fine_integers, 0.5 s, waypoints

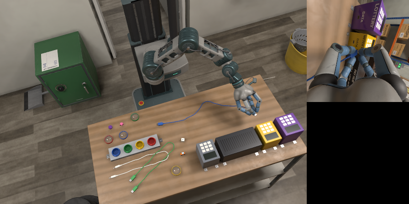R 593 402 908, 73 27 -63, 66 -51 55, 19, tips 0 -22 157, 16 0 154, 0 16 155, -22 0 156. Base. Camera 1169 -155 2186, -53 4 -84, 26 96 -12
59343,40201,90807,22607,14472,12452,1912,0,-2246,15697,1587,0,15434,0,1566,15453,-2200,0,15634,0,0,0

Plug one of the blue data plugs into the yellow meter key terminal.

58856,42127,86923,23686,9884,11331,193,0,-1762,15521,1322,0,15321,0,1394,15238,-1488,-200,15370,-13,0,9
